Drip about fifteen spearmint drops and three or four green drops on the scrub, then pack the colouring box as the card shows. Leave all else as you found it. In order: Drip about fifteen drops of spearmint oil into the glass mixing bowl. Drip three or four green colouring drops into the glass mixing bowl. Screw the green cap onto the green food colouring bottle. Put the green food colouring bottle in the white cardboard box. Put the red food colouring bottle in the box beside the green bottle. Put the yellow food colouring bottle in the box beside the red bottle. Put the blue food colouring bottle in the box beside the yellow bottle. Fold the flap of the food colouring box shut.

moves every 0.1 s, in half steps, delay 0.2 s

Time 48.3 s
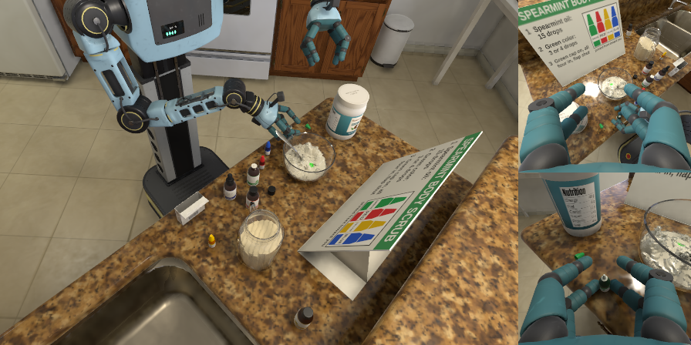C553 R539683431584553493492500400032t519476631i519524631m481514628r481486628e419675431 L552622437514564424402500482051t519534631i519466631m481467631r481533631e554612549

Rm500497499r500503499 L472528526512498504500t500488500i500512500m500512500r500488500
Rt500499500i500501500m500501500r500499500 L452554547525498508500t500488500i500512500r500488500
R494496501t500496500i500504500m500503500r500497500 L442574560541496513500t500497499i500505499m500505499r500495499
R477486502t500498500i500502500 L449598555556494515500t500487496i500520494m500520494r500480494
R459472502i500501500 L470616538570492519500t500495499i500507499m500506499r500493499
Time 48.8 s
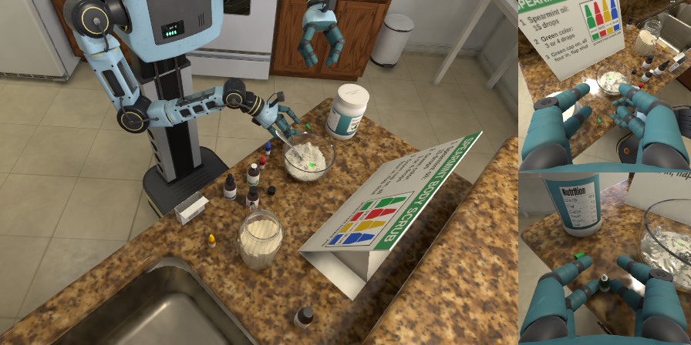C553 R539683431584553493492500400032t519476631i519524631m481515628r481485628e419675431 L549626440513568428402499481033t519524631i519475631m481475631r481525631e553612551

R440452495500502500500m500505501r500495501 L501630506576490518500t500485495i500521492m500520492r500479492e534538390
R429432487500502502500m500507502r500493502 L528636476578490518500t500499501i500502501m500501501r500499501
R421404477501504504500m500508502r500492502 L543638458574490516500t500505502i500493503m500493503r500508503
R417380464501504504500m500506502r500494502e490492464 L546636453567490513500m500488505
